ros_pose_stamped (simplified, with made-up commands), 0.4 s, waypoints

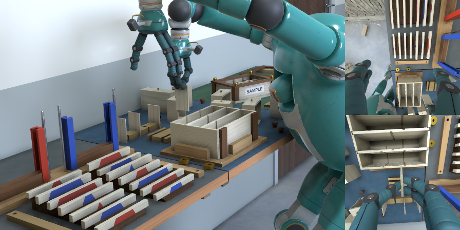R 461 -76 203, 2 2 -100, 71 70 3, 0, tips 0 -9 145, 12 7 146, -12 7 146. L 583 247 328, -1 1 -100, 63 -77 -1, 126, tips 0 75 145, 12 -74 147, -12 -74 147. Base. Camera 753 1672 598, -14 -95 -27, -99 16 -5
right_pose: {position: {x: 0.4613, y: -0.0764, z: 0.2033}, orientation: {x: 0.387, y: 0.922, z: 0.013, w: 0.005}}
right_gripper: {position: 0.0000}
right_thumb: {thumb_x: 0.0000, thumb_y: -0.0095, thumb_z: 0.1445}
right_index: {index_x: 0.0115, index_y: 0.0070, index_z: 0.1458}
right_middle: {middle_x: -0.0115, middle_y: 0.0066, middle_z: 0.1462}
left_pose: {position: {x: 0.5833, y: 0.2472, z: 0.3276}, orientation: {x: -0.942, y: -0.336, z: 0.002, w: 0.003}}
left_gripper: {position: 0.1261}
left_thumb: {thumb_x: 0.0000, thumb_y: 0.0751, thumb_z: 0.1454}
left_index: {index_x: 0.0115, index_y: -0.0740, index_z: 0.1466}
left_middle: {middle_x: -0.0115, middle_y: -0.0740, middle_z: 0.1466}
base: {forward: 0.0000, left: 0.0000, turn_left: 0.000}

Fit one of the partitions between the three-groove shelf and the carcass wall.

right_pose: {position: {x: 0.4358, y: -0.0324, z: 0.2025}, orientation: {x: 0.387, y: 0.922, z: 0.018, w: 0.003}}
right_thumb: {thumb_x: 0.0000, thumb_y: 0.0100, thumb_z: 0.1340}
right_index: {index_x: 0.0115, index_y: -0.0068, index_z: 0.1385}
right_middle: {middle_x: -0.0115, middle_y: -0.0092, middle_z: 0.1383}
left_pose: {position: {x: 0.5834, y: 0.2471, z: 0.3278}, orientation: {x: -0.942, y: -0.336, z: 0.002, w: 0.003}}
base: {forward: 0.0000, left: 0.0001, turn_left: 0.000}
